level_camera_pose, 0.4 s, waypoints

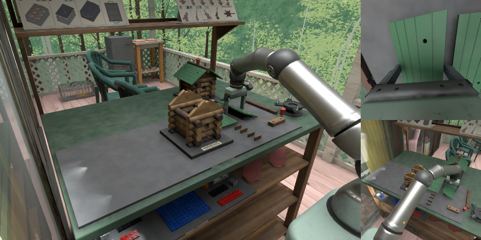R 277 476 1087, 1 100 1, -83 2 -56, 107. Camera 504, 0 44 90, 100 0 0
R569619522501600501417502444107

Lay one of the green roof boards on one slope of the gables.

R570621523501600500417501445108
